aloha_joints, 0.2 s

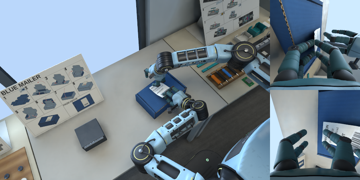R joints 101 4 -105 61 -91 72 58, 619 -1 900, 34 0 -94, -94 0 -34, 40, tips 19 -28 131, 19 28 131, -19 29 131, -19 -28 131. L joints 69 22 -89 119 8 -94 -91, 506 0 887, 87 -4 -50, 50 -3 87, 0, tips 18 4 131, 19 -7 130, -19 -4 131, -19 7 130. Torso joints 601. Base. Camera 188 407 1752, 44 -29 -85, -63 -77 -6
[1.197, 0.392, -1.561, 2.075, 0.148, -1.640, -1.592, 0.00, 0.018, 0.004, 0.131, 0.019, -0.007, 0.130, -0.019, -0.004, 0.131, -0.019, 0.007, 0.130, 1.767, 0.078, -1.830, 1.066, -1.581, 1.262, 1.009, 0.36, 0.019, -0.028, 0.131, 0.019, 0.028, 0.131, -0.019, 0.029, 0.131, -0.019, -0.028, 0.131, 0.601, 0.000, 0.000, 0.000]

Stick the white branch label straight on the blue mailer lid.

[1.197, 0.392, -1.560, 2.074, 0.148, -1.639, -1.592, 0.00, 0.018, -0.008, 0.124, 0.019, 0.011, 0.120, -0.019, 0.015, 0.120, -0.019, -0.010, 0.122, 1.747, 0.076, -1.842, 1.065, -1.594, 1.241, 1.016, 0.36, 0.019, -0.028, 0.131, 0.019, 0.029, 0.131, -0.019, 0.029, 0.131, -0.019, -0.028, 0.131, 0.601, 0.000, 0.000, 0.000]
